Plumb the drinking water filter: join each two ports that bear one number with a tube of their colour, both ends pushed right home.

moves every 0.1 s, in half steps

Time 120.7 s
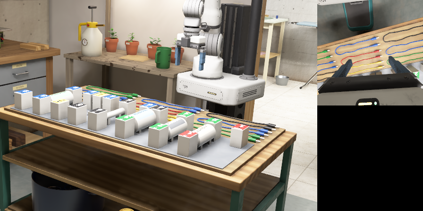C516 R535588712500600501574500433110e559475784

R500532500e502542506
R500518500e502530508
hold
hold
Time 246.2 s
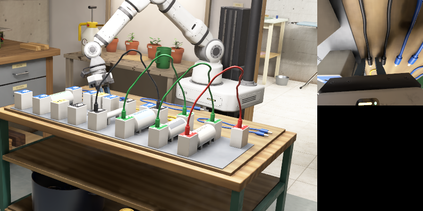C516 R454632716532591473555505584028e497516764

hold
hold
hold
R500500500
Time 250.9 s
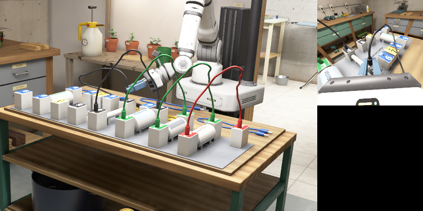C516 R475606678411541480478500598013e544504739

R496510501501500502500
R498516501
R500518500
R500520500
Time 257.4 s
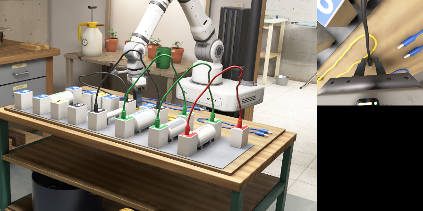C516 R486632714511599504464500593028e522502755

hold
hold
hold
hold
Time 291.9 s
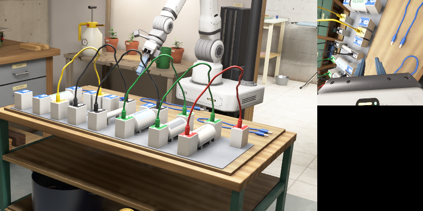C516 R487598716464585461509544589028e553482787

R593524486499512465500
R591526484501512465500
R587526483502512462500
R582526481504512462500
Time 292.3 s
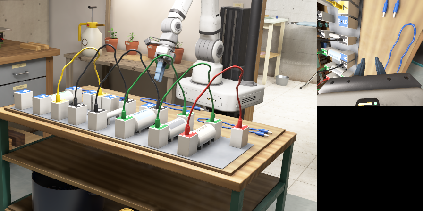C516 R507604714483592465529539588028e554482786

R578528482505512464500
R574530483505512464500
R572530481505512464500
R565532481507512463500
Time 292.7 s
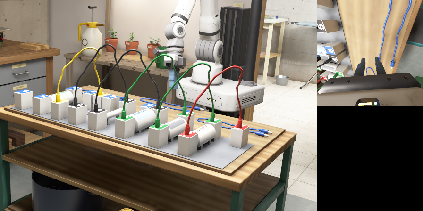C516 R523610710505595469545525585028e552483780

R560536484507512465500
R552538486508514467500
R544540488508514469500
R531540492508512475500
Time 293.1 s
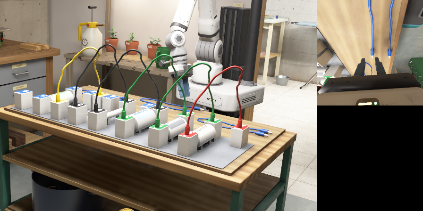C516 R534617708523594473557509582028e547487769

R519538495508510481500
R510526497503506489500
R504514499
hold
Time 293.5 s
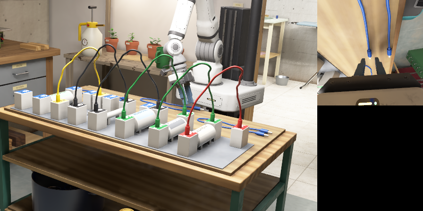C516 R537624707532591475562499578028e543490762

hold
R500500500
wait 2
R500502500
R500508500
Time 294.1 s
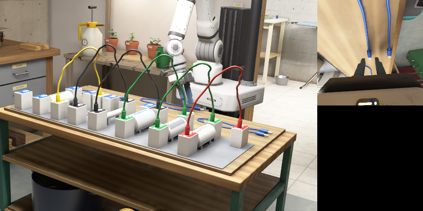C516 R537624707532591475562499578028e543490762

R500516500
R498530499
R498540499
R498534499502500499500
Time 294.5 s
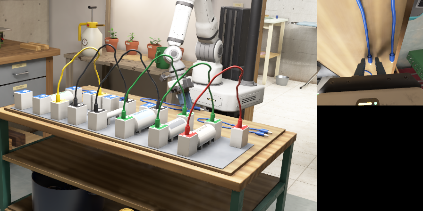C516 R537631706532591476562499578028e540493757

R500518500
R500506500
R501502502
hold
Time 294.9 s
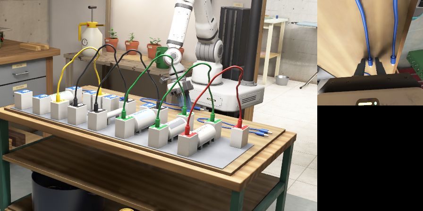C516 R537632706532591476562499578028e539495755

R500500500500500500472
hold
hold
hold
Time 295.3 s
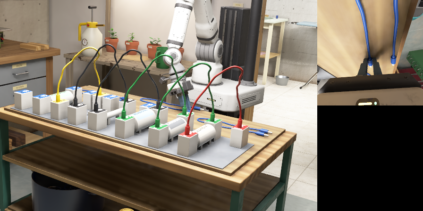C516 R537632706532591476562499578014e539495755

hold
hold
hold
R500494500
R500486500
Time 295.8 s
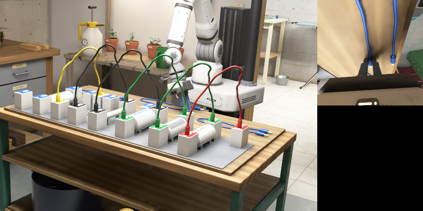C516 R537632706533591476562498578013e539494755

R497470503497498505500
R493456504496494509500
R487452507494488518500
R480456511492482525500
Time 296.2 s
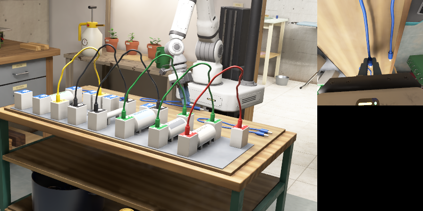C516 R535623707525593474557507582013e544489763

R472460518489480530500
R462464520490482532500
R455468524492484531500
R451470525492484533500
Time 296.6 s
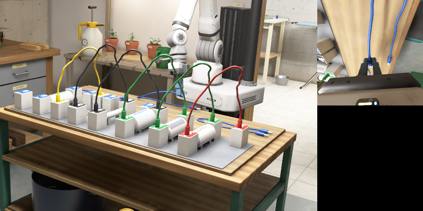C516 R526616712508595470542525588013e550484775

R447472526493484535500
R443474527495484535500
R439476526497484534500
R437476527497486534500
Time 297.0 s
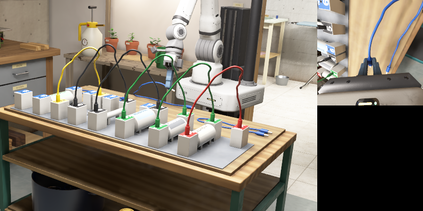C516 R514610717488593465523537590013e554482784

R434476526497486536500
R430478527499486535500
R428480523501486535500
R423480522501486535500
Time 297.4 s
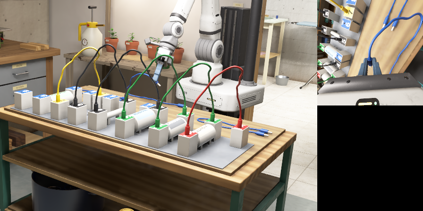C516 R499605722469587462503541591013e555481789

R421480521501484535500
R418482519501484535500
R417484514503484534500
R416484510503482534500
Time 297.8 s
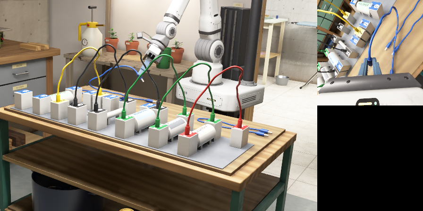C516 R483601725454578458481538590013e553481788

R414484504503482534500
R415484498504480532500
R417486491504480532500
R419488484502478531500
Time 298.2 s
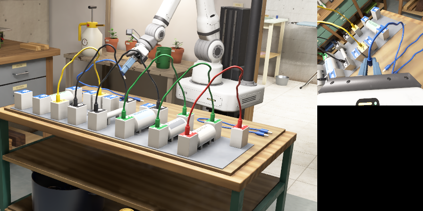C516 R465598723443566451460529587013e544483785

R424490479502476531500
R428492471501476529500
R433496466501474529500
R438498460501474527500
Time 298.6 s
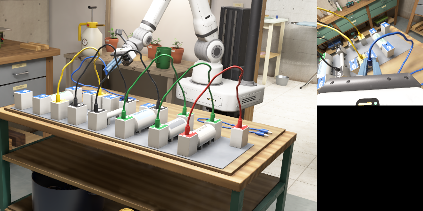C516 R450597717441555441439518577013e532488780

R443502457500472525500
R450506453500472525500
R458514451500470523500
R465522453499472521500
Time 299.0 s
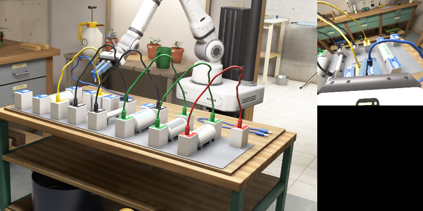C516 R440599706447545429422506562013e519495774

R474530463498478517500
R485532475499484511500
R495524487499490504500
R499514496501496502500
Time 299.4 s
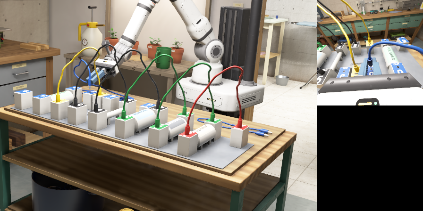C516 R437605701452541423416501554013e510502770

hold
hold
hold
R501500502
hold
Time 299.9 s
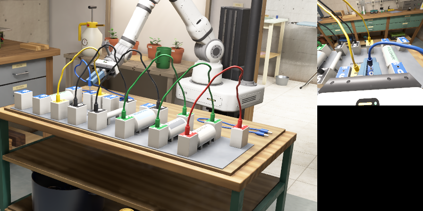C516 R437606702451541423416501554013e509502770

R500502500
R502506499501500502500
R502512501499500502500
R501518502
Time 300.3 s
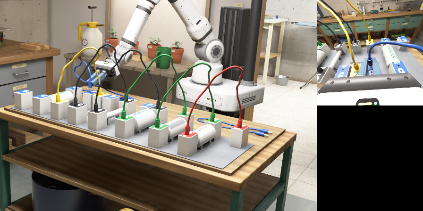C516 R437608702451540423416500554013e508503769

R498520501
R500522500
R500522500502500499500
R501528502505500497500
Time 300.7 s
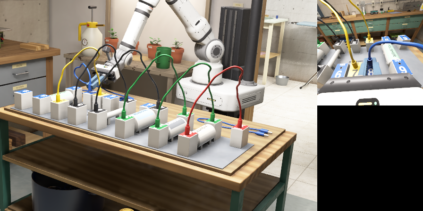C516 R437611702451540422416500554013e506506768

R500534500507500496500
R501538502509500494500
R501542502
R501540502511502493500
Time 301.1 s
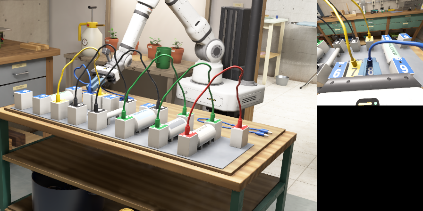C516 R437613702451540422415500553013e504507767

R500524500507502496500
R500504500503500497500
R500494500499500498500
hold
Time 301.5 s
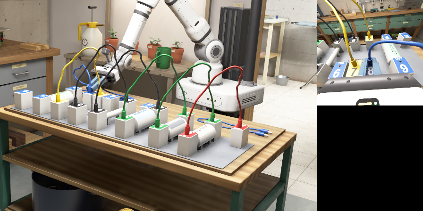C516 R437613702451541423416501554013e505507768

hold
R500494500499500502515
hold
hold
R502496501500500500500
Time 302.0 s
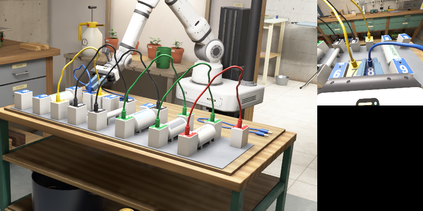C516 R437612702451540423416500554025e505506768

hold
hold
hold
R503498505
R507494513
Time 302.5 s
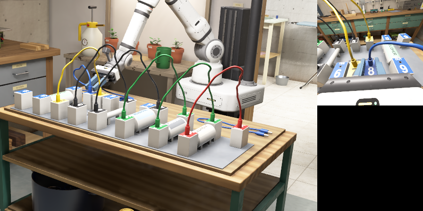C516 R437612702451541423416500554028e506506768

R516486529502502499500
R526480543505506497500
R529480546510512491500
R528486544517518487500
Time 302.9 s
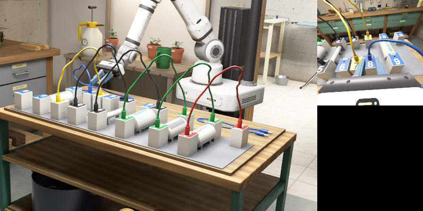C516 R442608710449545427418501557028e512500773

R529492540520520482500
R531494537522522480500
R532496537521524478500
R534498536521524478500
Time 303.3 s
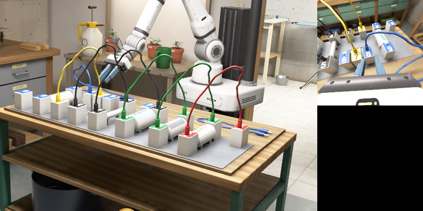C516 R448607718446562444429501570028e524492776

R536502536521524476500
R538502535518524475500
R538504534516522475500
R537504532516522473500
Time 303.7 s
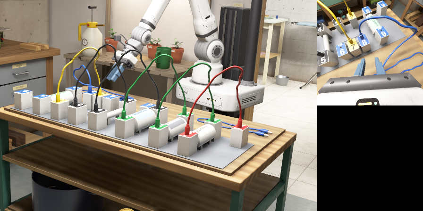C516 R456608726450578462442502581028e533488779

R534506526514520476500
R531506523513518478500
R531508523511518479500
R533510524512518474500
